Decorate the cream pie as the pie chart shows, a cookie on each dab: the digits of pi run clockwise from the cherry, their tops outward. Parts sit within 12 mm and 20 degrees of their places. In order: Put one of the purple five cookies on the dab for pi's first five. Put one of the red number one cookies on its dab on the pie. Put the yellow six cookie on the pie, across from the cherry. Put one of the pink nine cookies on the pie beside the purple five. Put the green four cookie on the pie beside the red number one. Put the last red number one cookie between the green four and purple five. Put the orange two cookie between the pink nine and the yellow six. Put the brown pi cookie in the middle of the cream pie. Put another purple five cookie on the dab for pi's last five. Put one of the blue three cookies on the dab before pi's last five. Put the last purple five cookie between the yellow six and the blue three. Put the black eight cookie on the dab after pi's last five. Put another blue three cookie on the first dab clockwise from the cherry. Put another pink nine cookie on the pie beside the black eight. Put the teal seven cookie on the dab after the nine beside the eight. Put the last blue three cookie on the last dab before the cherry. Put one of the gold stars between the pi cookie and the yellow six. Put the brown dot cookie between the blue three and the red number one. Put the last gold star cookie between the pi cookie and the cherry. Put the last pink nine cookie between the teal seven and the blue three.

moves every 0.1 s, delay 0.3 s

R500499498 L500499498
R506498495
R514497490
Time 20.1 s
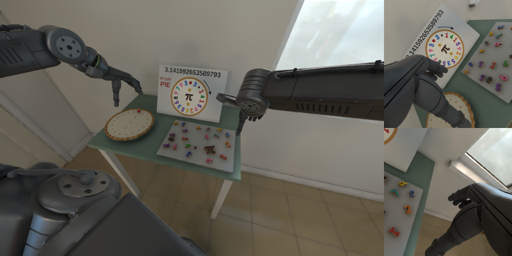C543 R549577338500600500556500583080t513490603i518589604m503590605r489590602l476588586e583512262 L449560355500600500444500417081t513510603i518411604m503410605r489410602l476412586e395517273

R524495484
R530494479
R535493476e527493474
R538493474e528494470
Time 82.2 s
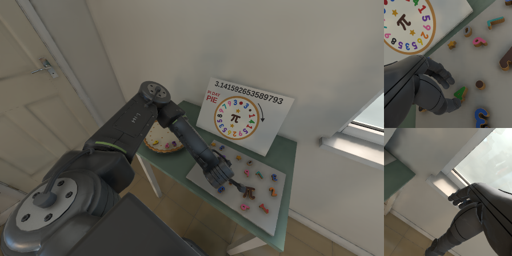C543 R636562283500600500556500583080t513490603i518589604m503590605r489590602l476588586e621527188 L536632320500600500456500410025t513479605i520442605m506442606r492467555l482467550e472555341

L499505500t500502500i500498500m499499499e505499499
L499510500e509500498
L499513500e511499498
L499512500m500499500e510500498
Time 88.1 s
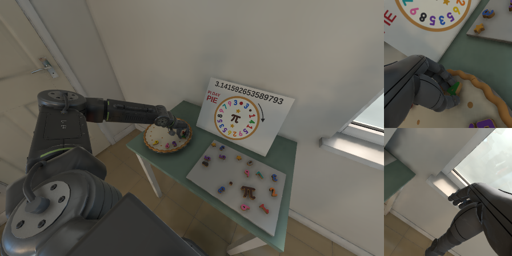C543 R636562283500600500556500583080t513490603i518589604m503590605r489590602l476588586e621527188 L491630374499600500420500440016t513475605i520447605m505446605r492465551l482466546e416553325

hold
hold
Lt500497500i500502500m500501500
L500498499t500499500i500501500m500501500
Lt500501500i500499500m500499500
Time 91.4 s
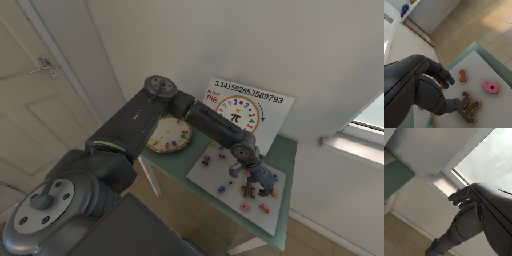C543 R636561283500600500556500583080t513490603i518589604m503590605r489590602l476588586e620527188 L563623299499600501418499557026t513480604i520442606m505441605r492466555l482468550e481551339

Le507507496
hold
hold
L499499500500500500500
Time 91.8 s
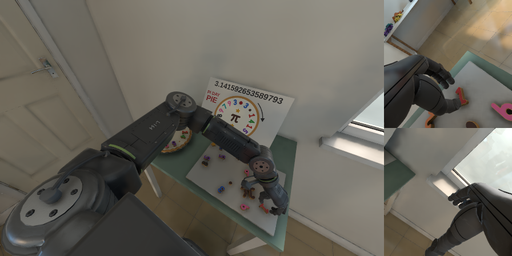C543 R635562283500600500556500583080t513490603i518589604m503590605r489590602l476588586e620527188 L571632290500600500430499572026t513480604i520442606m505441605r492466555l482468550e493561334

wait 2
L498502500t500506500i500494500m500495500
L498504500t500508500i500492500m500492500
L498505500m500493500
L499505500499501500500
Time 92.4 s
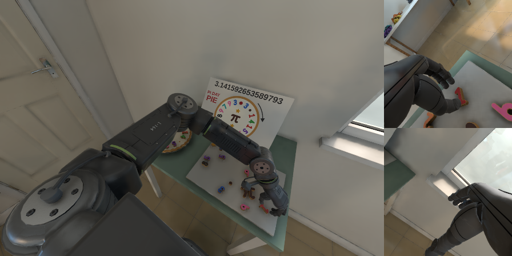C543 R636562283500600500556500583080t513490603i518589604m503590605r489590602l476588586e621527188 L571632290500600500430500572026t513480604i520442606m505441605r492466555l482468550e493561334

L499504500
L498505500
L498507500
L498509500
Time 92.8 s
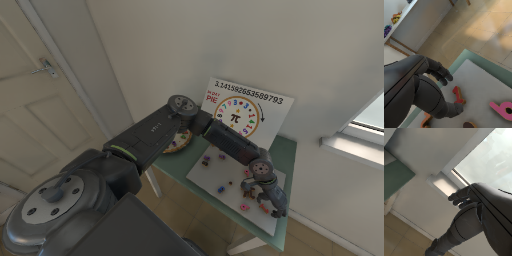C543 R636562283500600500556500583080t513490603i518589604m503590605r489590602l476588586e621527188 L571634290500600500431500572041t513487604i520434606m505433605r492466555l482468550e493563334

L498508500
L499506500
hold
hold
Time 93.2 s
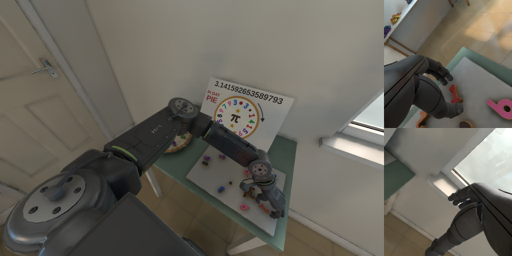C543 R636562283500600500556500583080t513490603i518589604m503590605r489590602l476588586e621527188 L571637290500600499431500572041t513488604i520434606m505433605r492466555l482468550e493565334

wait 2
L498500500
hold
L497501501
hold
L497500500
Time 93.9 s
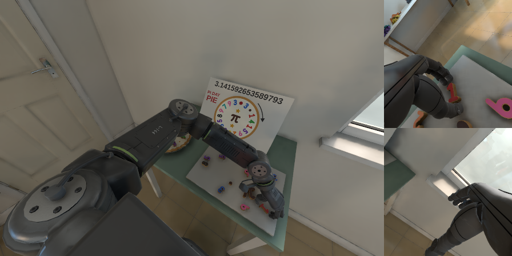C543 R636562283500600500556500583080t513490603i518589604m503590605r489590602l476588586e621527188 L571638290500600499431500572041t513488604i520434606m505433605r492466555l482468550e493566334

hold
hold
hold
hold
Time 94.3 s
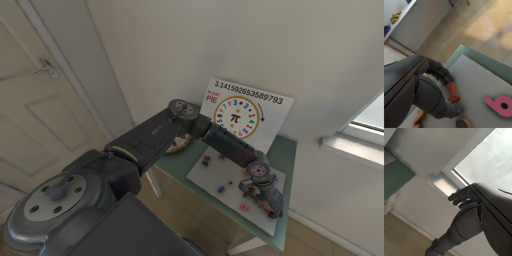C543 R636562283500600500556500583080t513490603i518589604m503590605r489590602l476588586e621527188 L571638290500600499431500572042t513488604i520434606m505433605r492466555l482468550e492566334

Lt500496500i500503500m500503500
Lt500494500i500505500m500505500
Li500506500m500505500
Lt500496500i500506500m500505500
Lt500499500i500503500m500502500
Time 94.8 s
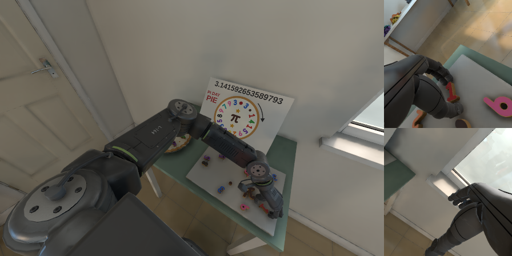C543 R636562283500600500556500583080t513490603i518589604m503590605r489590602l476588586e621527188 L571638290500600499431500572039t513486604i520435606m505434605r492466555l482468550e492566334

Lt500496499i500504499m500502499r500500499
L499498500t500495499m500502499r500500498l500499498
L497491502t500494499i500504499l501500498
L494483505r500500497
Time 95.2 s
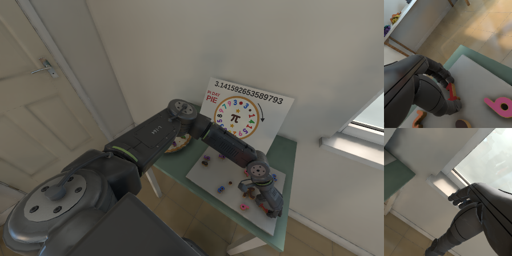C543 R636562283500600500556500583080t513490603i518589604m503590605r489590602l476588586e621527188 L571638290500600499431500572030t513482604i520439606m505440605r492466555l482468550e492566334

L483477514501498500500t501497500l500500498e482481510
L471476524500497500500m500502500e468480514
L458482537500496500500i500501500m500503500r500499499l500499499
L449491545500495500500t500497499
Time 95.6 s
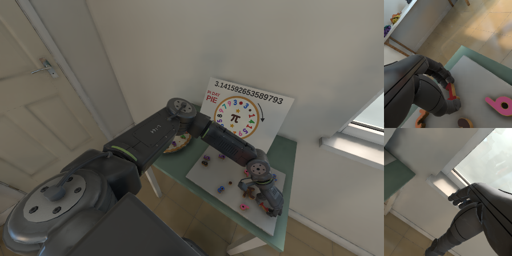C543 R636562283500600500556500583080t513490603i518589604m503590605r489590602l476588586e620527188 L569635291500600500431500572026t512480604i520442605m505440605r492466553l483468548e490563335

L445497550500494500500t500496499m500503499r500499499
L443499551500494500500t500495499i499502500m500503499l500499499e433500505
L442500551500495500500m500504499e435499500
L442499551500495501500r500500499e439497496
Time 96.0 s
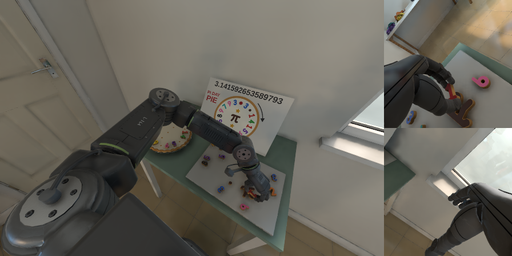C543 R636562283500600500556500583080t513490603i518589604m503590605r489590602l476588586e621527188 L558629302500600500428500569026t513480604i520442605m505441605r492466551l482467546e476559340

L442497551500495501500
L443494551500494501500
L443489551500494500500
L443486551500494500500e455493485
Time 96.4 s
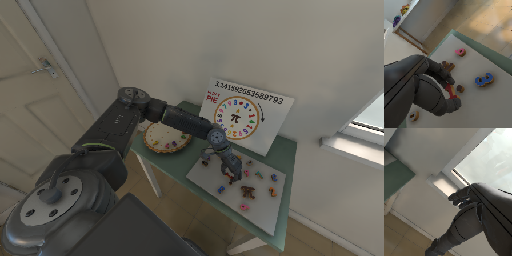C543 R636562283500600500556500583080t513490603i518589604m503590605r489590602l476588586e621527188 L537629322501600500423500564025t513480604i520443605m505441605r492465550l482466545e448558339

L443484551500495501500
L444485551500495501500
L444489550500495501500
L444494550500494500500
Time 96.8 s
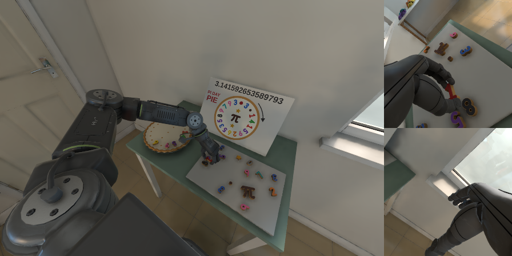C543 R636562283500600500556500583080t513490603i518589604m503590605r489590602l476588586e621527188 L517625339501600500418501558025t513480604i520443605m505441605r492465550l482466545e431557334

L447499547500495500500
L452502543500495501500
L463506533t499495500i500501500
L474509522501497501500e501500501
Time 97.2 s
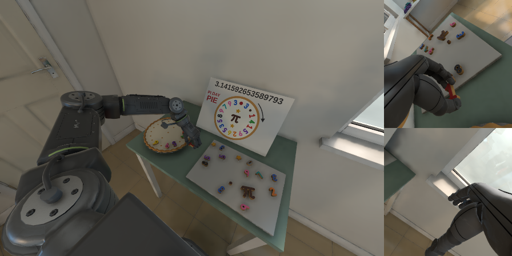C543 R636562283500600500556500583080t513490603i518589604m503590605r489590602l476588586e621527188 L498622357501600500415501552025t513480604i520443605m505441605r492465550l482466545e422557329

L486507512
hold
Lt499497499i500500499m500502499
L499500499t499498499r500500501l500501501
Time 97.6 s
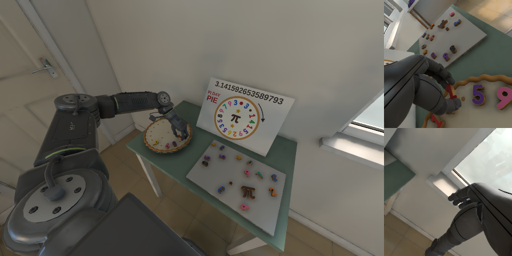C543 R636562283500600500556500583080t513490603i518589604m503590605r489590602l476588586e621527188 L487624367500600499413501549025t513480605i520443605m505441605r492465550l482466545e422557329

Lt499499499m500501500
Lt500497499m500502499r500500502l500501502
Lt500495499m500503499r500500501l500500501
L500499499m500504499r499500500l500499500
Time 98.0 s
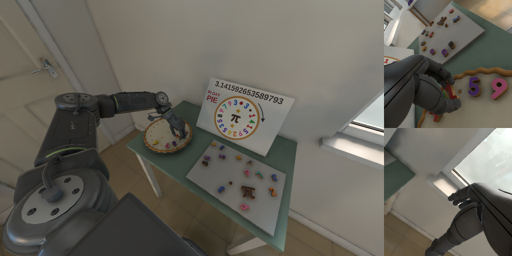C543 R636562283500600500556500583080t513490603i518589604m503590605r489590602l476588586e621527188 L486625368500600500413500549025t512480605i520443605m505441605r492465550l482466546e422557329

L501499498i500501500r499500498l500499499
L502498498
Lt500497499m500503499r500500499
hold
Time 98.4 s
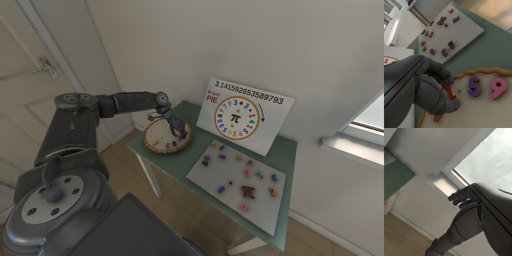C543 R636562283500600500556500583080t513490603i518589604m503590605r489590602l476588586e621527188 L485625368500600500413500549025t512480604i520442605m505441605r492465552l482466547e422557329

hold
hold
L499505499500505499500
L499510498500510499500
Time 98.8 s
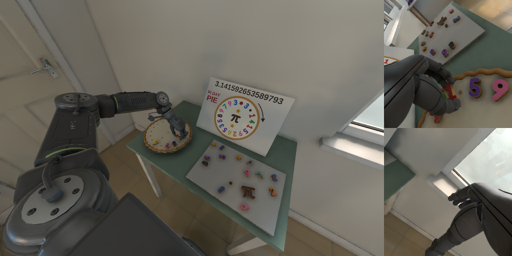C543 R636562283500600500556500583080t513490603i518589604m503590605r489590602l476588586e621527188 L486625368500600500413500549025t512480604i520443605m505441605r491465550l482466546e422557329

L499513498500511500500t501496500
L499512498500508500500
L499509499
L499507498
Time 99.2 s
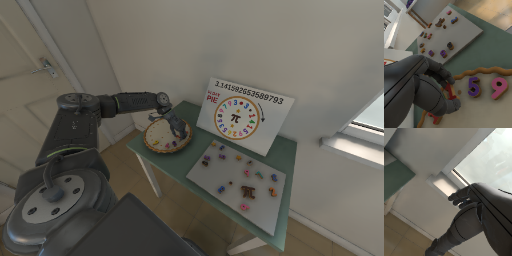C543 R636562283500600500556500583080t513490603i518589604m503590605r489590602l476588586e621527188 L486627368501600500416501554025t512480604i520443605m505441605r491465550l482466546e424558330

hold
hold
hold
hold
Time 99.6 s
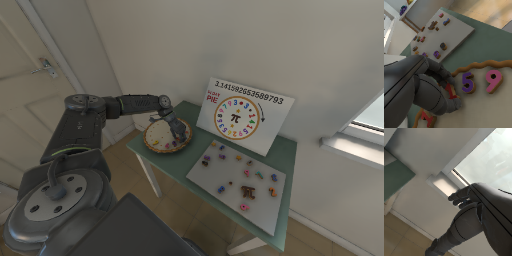C543 R636562283500600500556500583080t513490603i518589604m503590605r489590602l476588586e621527188 L486630368501600500419501559025t513480604i520443605m505441605r491465550l482466546e425559331

Lt500498499m500501499
L500498499t500500499i500501500m500501500
L500497499t500501500i500499500m500499500
Lt500502500i500498500m500498500
L499497499t500502500i500497500m500497500
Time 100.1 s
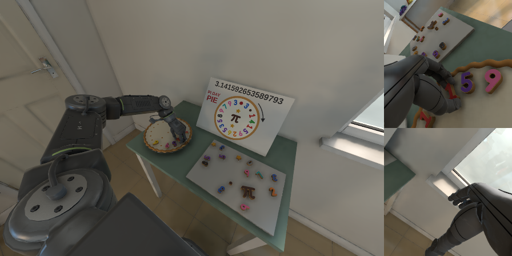C543 R636562283500600500556500583080t513490603i518589604m503590605r489590602l476588586e621527188 L486631368501600500419501559025t513480604i520443605m505441605r491465550l482466546e425559331

L499497499t500503500i500496500m500497500
L500494500t500504500i500496500m500497500r500500501l500500501
L500491499r500500502l500501502
L500486499i500498500m500498500r500500503l501501502
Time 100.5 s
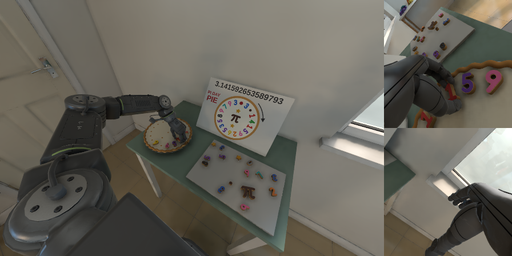C543 R636562283500600500556500583080t513490603i518589604m503590605r489590602l476588586e621527188 L486630368501600500419501559030t513482604i520440605m505439605r491465550l482466546e425559330

L501483498500501500500r500500502l501501502
L511483492500503500500i500499500r500500502l501501502
L523486484500505500500l500500501
L539491475500508500500r500500501l500500501
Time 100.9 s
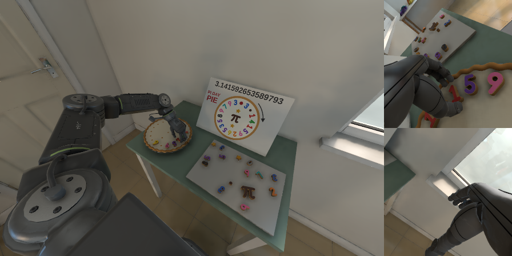C543 R636562283500600500556500583080t513490603i518589604m503590605r489590602l476588586e621527188 L486627368501600500419500559036t513485604i520437605m505436605r491465552l482467548e424558330

L550495468500510500500r500500501l500500501e524497513
L558497463500512500500
L561498460500512500500
L562499459500513500500r500501501
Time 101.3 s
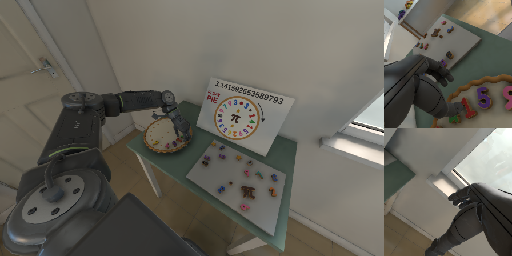C543 R636562283500600500556500583080t513490603i518589604m503590605r489590602l476588586e621527188 L495622362500600500423500564037t513486604i520436605m505436605r492466554l482467549e428557332

L562499459500513500500e548503515
L562499460500513499500e551501513
L562499460499512499500e555503510
L562499460499512499500e559504507
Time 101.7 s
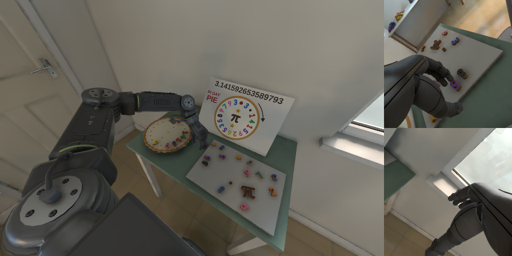C543 R636562283500600500556500583080t513490603i518589604m503590605r489590602l476588586e621527188 L513622351500600500432500573037t513486604i520436605m505436605r492466555l482467550e437557336

L562499459500512499500e561505503
L562500459500513499500e565506498
L562499460500513499500e566506493
L562499460500512499500e569506488
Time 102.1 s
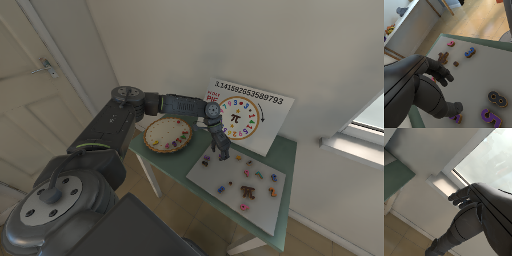C543 R636562283500600500556500583080t513490603i518589604m503590605r489590602l476588586e621527188 L538622335500600499446500584037t513486604i520436605m505436605r492467556l482467550e461558341

L561500460500512499500e570507482
L561501460500512499500e571508475
L560504461500512499500e571511467
L553513465500512499500e565515462
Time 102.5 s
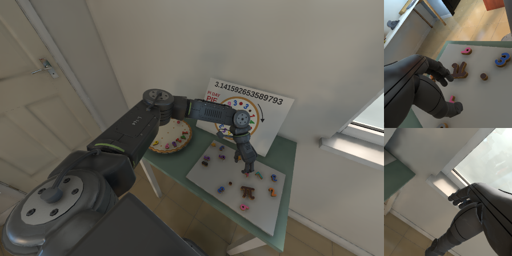C543 R636562283500600500556500583080t513490603i518589604m503590605r489590602l476588586e621527188 L557623323500600499458500591037t513486604i520436605m505436605r492467556l482467550e479560339

L544521470501510499500
L529525480501508499500
L516523489501506499500
L505515496
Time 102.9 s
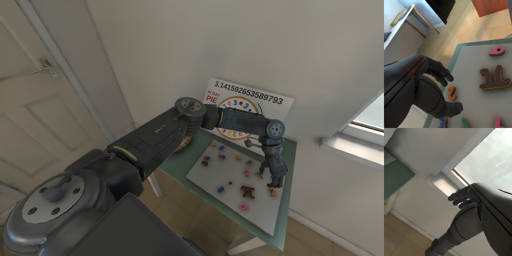C543 R636562283500600500556500583080t513490603i518589604m503590605r489590602l476588586e620527188 L578624310499600499471501596037t513486604i520436605m505436605r492467556l482467550e502563329

hold
hold
hold
hold
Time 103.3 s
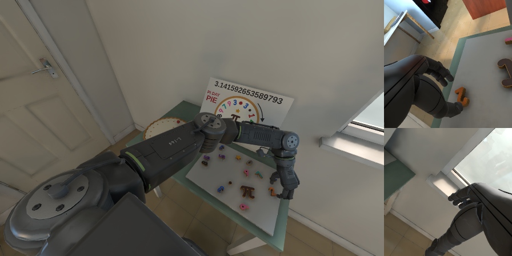C543 R635562283500600500556500583080t513490603i518589604m503590605r489590602l476588586e620527188 L586632305500600500480500598037t513486604i520436605m505436605r492467556l482467550e513569319

hold
hold
L498499500
hold
L498499500
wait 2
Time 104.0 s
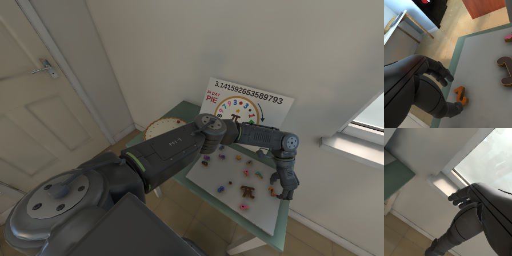C543 R635562283500600500556500583080t513490603i518589604m503590605r489590602l476588586e620527188 L586632305500600500480500598037t513486604i520436605m505436605r492467556l482467550e513569319

L498505501t500502500i499497500m500498500
L497510501500499500500
L497513501
L498512501
L498509500
L498506499
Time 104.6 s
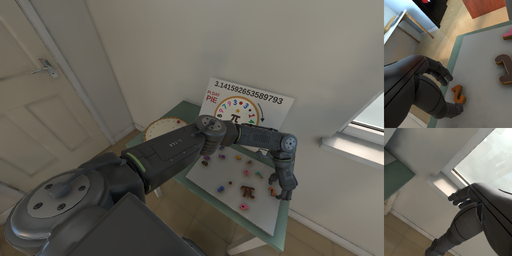C543 R635562283500600500556500583080t513490603i518589604m503590605r489590602l476588586e620527188 L586635306500600500479500598041t513487604i520434605m505434605r492467556l482467550e513570319

L498503499
hold
hold
hold
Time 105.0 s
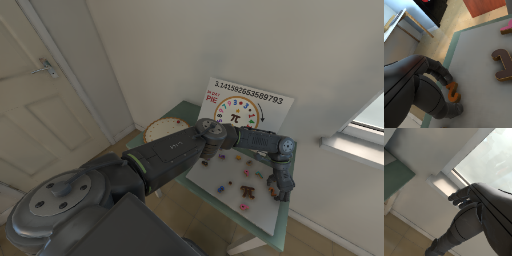C543 R635562283500600500556500583080t513490603i518589604m503590605r489590602l476588586e620527188 L586638306500600500479500598041t513487604i519433605m505434605r492467556l482467550e514572318

Lt500495500i500504500m500504500
hold
Li500504500m500504500
Lt500496500i500504500m500504500
Lt500497500i500504500m500504500
Lt500497500
